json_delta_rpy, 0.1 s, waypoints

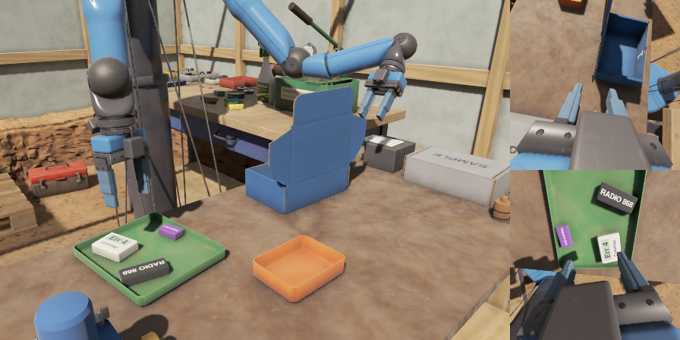R 423 -406 119, 10 -3 -99, 19 -98 5, 74. L 619 230 198, -1 -66 -75, -99 9 -6, 44. Base. Camera 1081 -767 440, -62 70 -36, 75 66 0

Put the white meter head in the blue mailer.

{"right": {"position": {"x": -8.7, "y": -38.7, "z": -26.4}, "rotation": {"roll": 1.1, "pitch": 5.2, "yaw": 2.2}, "grip": 0.79}, "left": {"position": {"x": 5.4, "y": -7.7, "z": -6.8}, "rotation": {"roll": -0.2, "pitch": 2.0, "yaw": -1.8}}, "base": {"forward": 0.3, "left": 0.1, "turn_left": 0.0}}
